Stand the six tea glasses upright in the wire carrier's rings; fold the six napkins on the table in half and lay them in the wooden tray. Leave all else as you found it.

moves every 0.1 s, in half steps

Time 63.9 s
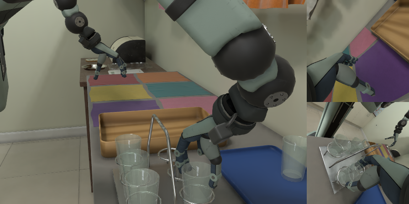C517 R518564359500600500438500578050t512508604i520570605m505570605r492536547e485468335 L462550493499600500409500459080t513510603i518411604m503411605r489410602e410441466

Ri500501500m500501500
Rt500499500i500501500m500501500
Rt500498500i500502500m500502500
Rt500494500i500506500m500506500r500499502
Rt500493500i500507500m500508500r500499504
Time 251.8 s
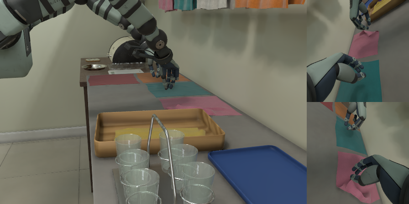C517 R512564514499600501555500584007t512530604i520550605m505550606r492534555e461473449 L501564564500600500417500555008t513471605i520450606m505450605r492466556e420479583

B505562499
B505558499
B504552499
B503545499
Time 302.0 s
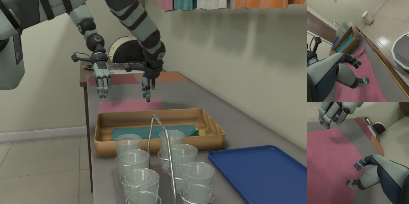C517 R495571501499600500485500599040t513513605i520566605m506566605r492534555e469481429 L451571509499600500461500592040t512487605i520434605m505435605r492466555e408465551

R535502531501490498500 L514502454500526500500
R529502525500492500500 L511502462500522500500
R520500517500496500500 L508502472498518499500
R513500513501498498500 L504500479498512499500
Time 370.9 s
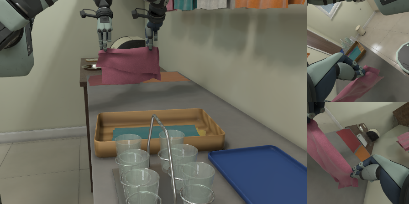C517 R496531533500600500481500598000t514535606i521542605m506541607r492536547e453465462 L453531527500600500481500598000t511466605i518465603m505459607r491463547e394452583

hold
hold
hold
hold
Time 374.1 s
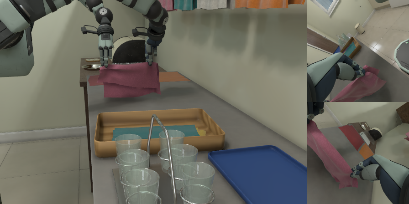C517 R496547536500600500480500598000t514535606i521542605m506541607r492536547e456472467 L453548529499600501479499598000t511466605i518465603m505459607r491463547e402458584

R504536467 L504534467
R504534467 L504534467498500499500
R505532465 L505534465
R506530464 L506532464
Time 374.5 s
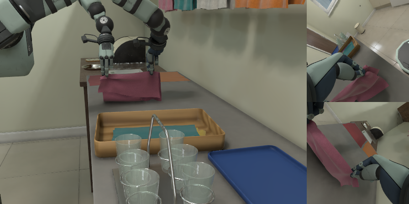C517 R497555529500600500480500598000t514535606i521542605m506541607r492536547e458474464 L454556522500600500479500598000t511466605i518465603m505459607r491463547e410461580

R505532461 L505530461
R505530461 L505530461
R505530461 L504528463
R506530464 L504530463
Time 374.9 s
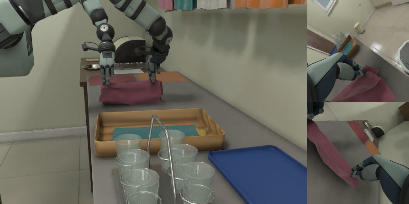C517 R499562521500600501480499598000t514535606i521542605m505541607r492536547e460476461 L456562514500600500479500598000t511466605i518465603m505459607r491463547e418465575

R504530463 L506530464
R504530463 L506530464
R504528463 L504528463
R505526461 L505528461
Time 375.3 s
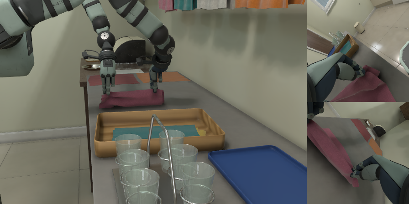C517 R501569513500600501480499598000t514535606i521542605m505541607r492536547e463479458 L457569506500600500479500598000t511466605i518465603m505459607r491463547e424470569

R505528461 L505528461
R505528461 L505526461
R507526462 L505526461
R505524461 L505526461e523530474
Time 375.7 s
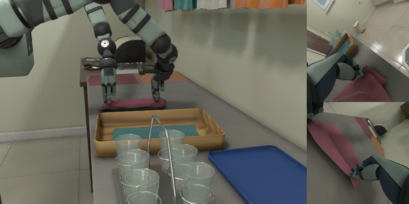C517 R503575505500600501480499598000t514535606i521542605m505541607r492536547e465482454 L459575498500600501479499598000t511466605i518465603m505459607r491463547e430475562

R505522461498498499500 L505522461e522532476
R504516463 L506516464
R503510469 L504510470
R503506476 L500506477
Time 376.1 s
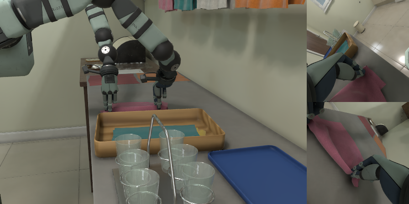C517 R504579497500600500479500598000t514535606i521542605m505541607r492536547e466484450 L461579490500600501479499598000t511466605i518465603m505459607r491463547e434480556

R500504484 L500504484
R500500493
L498500499
hold
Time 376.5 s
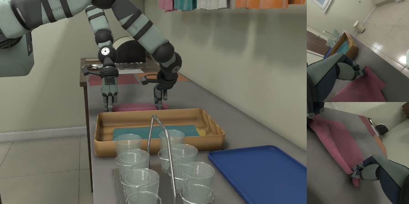C517 R505579494500600500479500598000t514535606i521542605m506541607r492536547e467485449 L461580488500600501479499598000t511466605i518465603m505459607r491463547e434481554

hold
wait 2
R498498503
L498500503
hold
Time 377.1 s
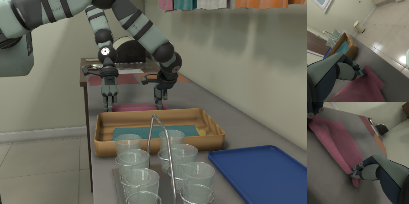C517 R505579495500600500479500598000t514535606i521542605m505541607r492536547e467485449 L461580488500600501479499598000t511465605i518465603m505458607r491463547e434481555

hold
hold
R495500501502500501500t503532485i494486494m498485490 Lt505472485i497507496m498515490r500501501
R495502501501500503500t501515494i498497498m499498496r500499503 L500500500497500501500t503488494i501496500m500503495r500501504
R497500498t499493499i499511501m500511498r500499504 L499500497t501508500i502485503m500487500r500502506
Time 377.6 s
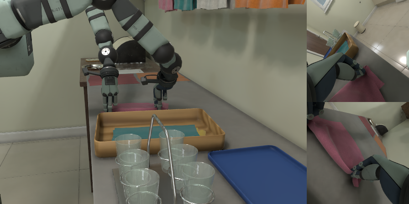C517 R504580495499600500479499598000t514535606i522543606m505543606r492535549e467485449 L461580488500600500479500598000t512464604i520462603m506456606r491465549e434481555

R499498495t499489499i499512500m500515499r500497506 L499498495t501515501i502481503m500484500
R498498492t499483498i498515499m500516499r500499506 L500496493t501517501i500483502m499486499r500501505
R496496491t499488499i499509499m500509500 L500496493t500510500i499490500m499494499
R498494492t500495500m500503500 L498494492t500503499m500499499
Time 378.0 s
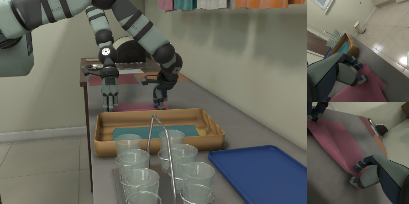C517 R504579493499600500479499598025t512521604i520558605m505559605r492534555e467485448 L462580486500600500479500598024t513480605i520444606m505441605r491466555e435482554

R500492493i500501500 L499492490
R501490491m500499500 L501490491
R499486490 L500488493
R500484493 L499484495
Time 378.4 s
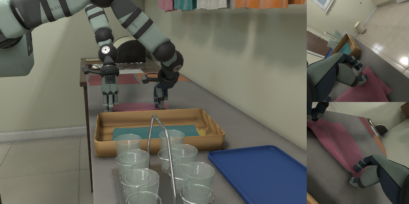C517 R505577491499600500479499598025t513521605i520558605m505558605r492534555e466484447 L462578484500600499479500598024t513479604i520443605m505442605r491466555e434481553

R499480497 L498480496
R497476501 L497476501
R495472504 L497472505
R494468513 L496468514
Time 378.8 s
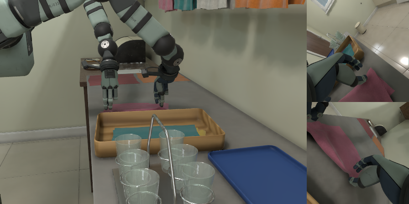C517 R505572491499600500479500598024t513521605i520558605m505558605r492534555e465481446 L462573484500600499479501598024t513479604i520443605m505442605r491466555e433477553

R494464522 L494466522
R492462533 L492466533
R490466536 L490468536
R492478525 L493478526
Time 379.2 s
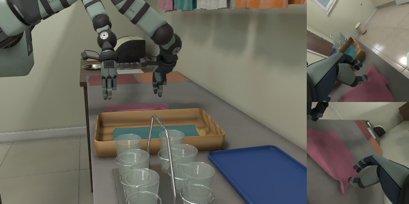C517 R504565498499600500479500598024t513521605i520558605m505558605r492534555e463476449 L461566491500600499479501598024t513479604i520443605m505442605r491466555e429471559

hold
hold
hold
hold
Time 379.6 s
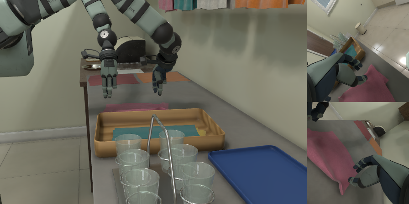C517 R504565498499600500479500598024t513521605i520558605m505558605r492534555e463476449 L461565491500600499479501598024t513479604i520443605m505442605r491466555e428470560

R494500506501504498500t500502500i500499500m500499500 L496500507i500502500m500501500
R493502512501508498500t500505500i500496500m500495500 L496502514500498500500t500496500i500505500m500505500
R491504518500512500500t500505500 L496504521500496500500
R488506523500514500500t500505500i500496500m500495500 L497506528500496500500i500505500m500505500
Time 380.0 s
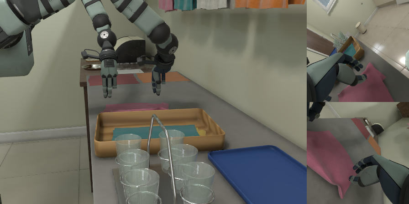C517 R502566501499600501486499599016t513525605i520555605m505553605r492534555e462475450 L460566494500600499478500597016t513476604i520447605m505446605r491466555e428470561

R485508528498518499500t500504500i500496500m500496500 L497506536501494498500t500497501i500504500m500505500
R482508534498522499500i500496500m500497500 L497508540501494498500
R481508535501524498500t500503499i500499500 L495510544500494500500t500497500
R484508535501524498500t501512496i499495499m500495498r500500498 L497508543500492500500t500496499i500502499m500502499
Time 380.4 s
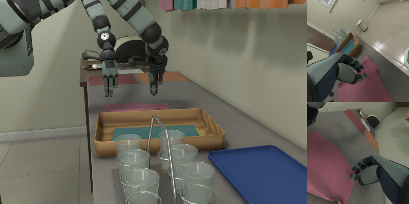C517 R500568507500600500500500600009t513529604i520551605m505550605r492534555e460472455 L460568502500600500474500597011t513474605i520450605m505450605r491466555e426470567

R484510535500524500500t499500500i500499500m501500500r500499500 L497510543502492501500t500497500i501500500m499500500
R484510535500524500500t500505498i500497499m500497499r500500499 L496510542502494501500m500499500
R484512535501524498500t499495502i501501501m500502501r500500501 L496512542500494500500i500499500
R483516532499522497500 L496516537501492498500
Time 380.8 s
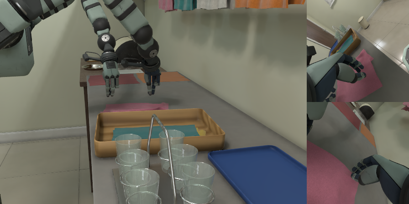C517 R496571515500600500520500598004t513532604i520549605m505548605r492534555e458471460 L459571512500600500468500595008t513471605i520451605m505450605r491466555e423471573

R486524527498518499500 L496526533501492498500e499522525
R489532522500516500500 L496532526500494500500
R493532515500512500500 L498532515500496500500m500501500
R495528509500506500500 L500528507500496500500
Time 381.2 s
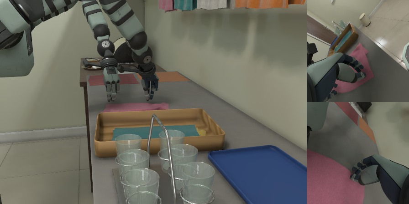C517 R494577519500600500530500596008t512530605i520550606m505550605r492534555e458473465 L459577517500600500464500593008t513471605i520450605m505450605r491466555e424476577

R496520502501504498500 L498522503
R496514502 L496514502500498500500
L497506501
R498500499500500500500
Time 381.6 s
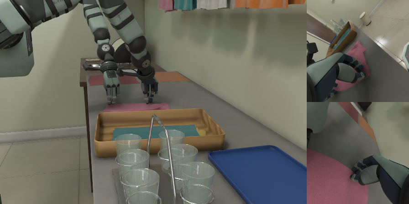C517 R494580520501600500531500595008t512530605i520550606m505550605r492534555e458476466 L459581517500600500463500593007t513471605i520450605m505451605r491466555e425478577

hold
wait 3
L499498497
hold
hold
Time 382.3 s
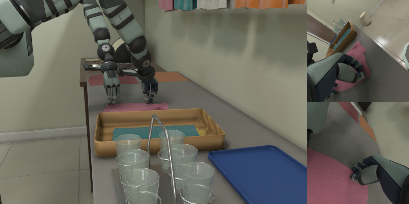C517 R494580520501600500531500595008t512530605i520550606m505550605r492534555e458476466 L459581517500600500463500593007t513471605i520450605m505451605r491466555e425478577

hold
R499500497 L498500499
R499502497 L498502499
R498504499 L498504499
L498504499
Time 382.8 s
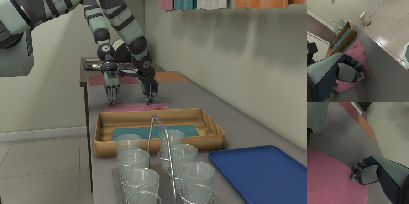C517 R494581520501600500531500595008t512530605i520550606m505550605r492534555e459476466 L459581517500600500463500593007t513471605i520450605m505451605r491466555e425479577

R498504499 L498504499
R498504499 L498504499
R498504499 L498504499
R498504499 L498504499
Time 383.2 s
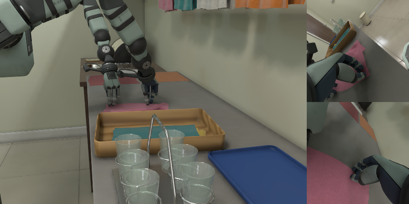C517 R494581520501600500531500595008t512529605i520550606m505550605r492534555e459477466 L459582517500600500463500593008t513471605i520450605m505451605r491466555e426479577

hold
Rt501499500
hold
Lt500500499
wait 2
Ri499500499
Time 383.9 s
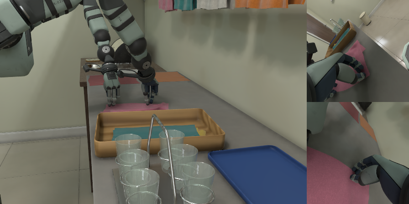C517 R494582520501600500531500595008t512529604i520550606m505550605r492534555e459477466 L459582517500600500463500593008t513471604i520451605m505451605r491466555e426479577

R497504501 L498504503t500497499i500501500m500502499
R496502507 L496504507t501491497i499503499m500504498r500500498
R494502513 L496502514t501485495i499506498m499506497
R493502519i501500501 L494502522i499507498m499505498r500500498
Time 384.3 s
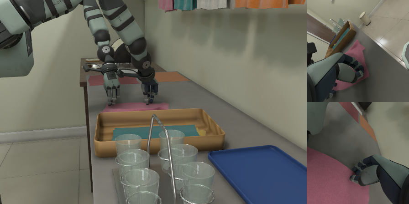C517 R494581521501600500531500595010t512527605i519550605m505550605r492534555e459477467 L458582519500600500463500593000t514462601i519453604m505455603r491466553e425479578

R491502527 L493502526r500500498
R489502533t502503499 L493502531t499510504i501497502m501495503r500500502
R490502536 L493502535i501496502
R492502537t503503499 L492504537i500496501
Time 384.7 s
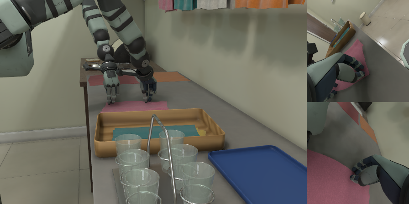C517 R492582528501600500531500595008t513529604i520549605m505550605r492534555e457478471 L457582525500600499463501593006t513469604i521448606m505451605r491466555e423479582

R491500539 L491506539m500498500
R489500538i500501500 L491506539i499503499
R490502536t500501500 L491504539
R491502534t499500501 L489504538i499506498
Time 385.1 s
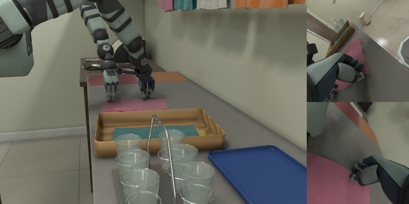C517 R491582536501600500531500595007t514529604i520549605m505549605r492534555e456480476 L455582532500600499463500593010t512471605i520447606m505450605r491466555e419478586

R491502534t499500501i500502500 L490504536503500499500i499506498
R490502536i500501500 L493502535i499505498
R490502536 L493502535i499504499
R490502536 L493502535i500501500
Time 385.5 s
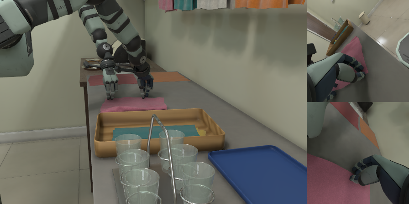C517 R489581542501600500531500595010t511527605i520550605m505550605r492534555e454482480 L454582539500600500463500593005t513469604i519452604m505450605r491466555e415478590

R490502536t502504499 L491502534t500502500i501499501
R490502536 L491502534t500503500i501498501
R490502536 L493502535
R491500534502500501500t502503499 L493502535
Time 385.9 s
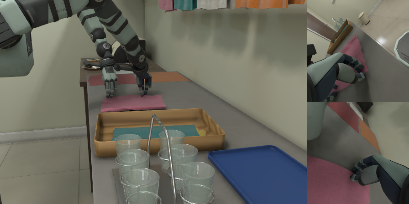C517 R487582551500600500531500595008t512529605i520550605m505550605r492534555e452484484 L452582547500600500463500593009t513472604i520449606m505450605r491466555e411477593

R491500534 L493504535t500500501
R491502534t502502499 L491504534t500499500
R491502534 L492504537
R491500534 L492502537i499503499
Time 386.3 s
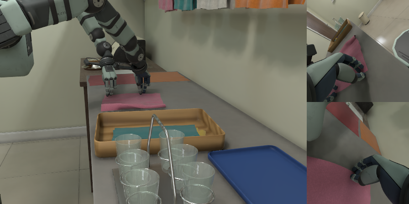C517 R486582559500600500531500595007t513530604i520550605m505550605r492534555e451488488 L451582554500600500463500593009t513471604i521448606m505450605r491466555e408477597

R491500534t501501500 L492502537
R491502534t501500500 L491502534i499503499
R492502533 L492502533i499503499
R489502533t501500500 L492502533
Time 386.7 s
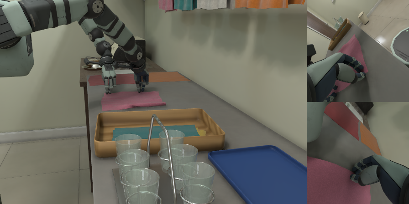C517 R484582566500600500531500595008t513529604i520550605m505550605r492534555e449492491 L449582561500600500463500593007t513470604i519451605m505450605r491466555e404477599

R491502534 L494502534
R492502533 L493502535i500501500
R491502530t501501500 L492502533t500501501
R492502525 L493502526t500502501i501500501
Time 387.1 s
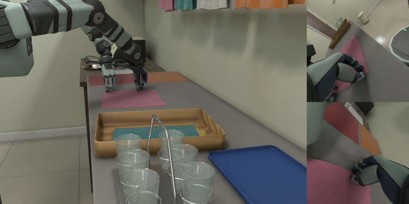C517 R482582574500600500531500595009t512528604i520550605m505550605r492534555e449498493 L447582568500600500463500593006t513469604i519452605m505450605r491466555e401477601

R493502519 L494502522i501500501
R494502513t502503500 L496502518
R498502508 L497504512i500501499
Li499502499
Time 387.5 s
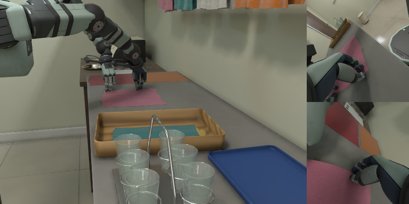C517 R482581577500600500531500595009t513528605i520550605m505550605r492534555e449503493 L447582571500600499463501593009t513471605i521449606m505450605r491466555e399477602

Li499502499
R499502497500500500500 Lt500500499
Li499503499
hold
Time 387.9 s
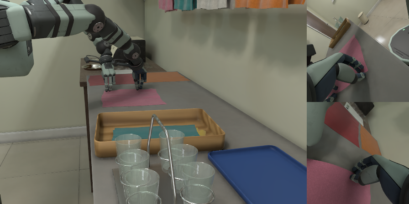C517 R482581577500600500531500595008t513529605i520550605m505550605r492534555e449503493 L447582571500600500463500593008t513471604i520450605m505450605r491466555e399477602

R499498497t501499500i500503500m500504500e509514494 L497498501t500503500i499498499m500497500
R499488497t501494500i500507500m500507500 L497488501t500507500i499493499m500493500
R501474494t501488500i500510500m500510500 L499474497t500510501i500489500m500490501
R502460489501496498500t500487500i500511500m500511500 L498458492t500511500i501488500m500489500
